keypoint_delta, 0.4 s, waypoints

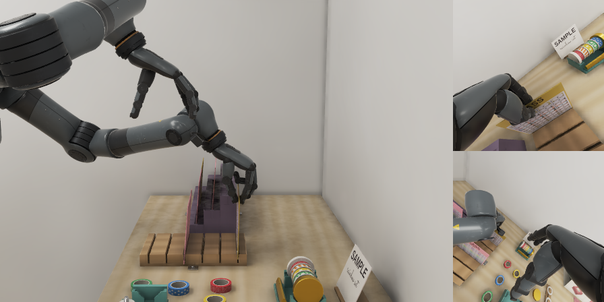R -131 127 1128, 0 100 0, 100 0 8, 96, tips 17 -13 122, 29 106 123, 6 107 125, -18 107 121. L 30 355 1293, 0 100 0, -100 0 -1, 0, tips 16 -38 124, 24 -53 125, 6 -54 124, -13 -40 66. Camera 502, 0 18 98, 100 0 0

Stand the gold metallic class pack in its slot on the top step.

R500500500 L500477500t502485495i499509497m500507497r500500495
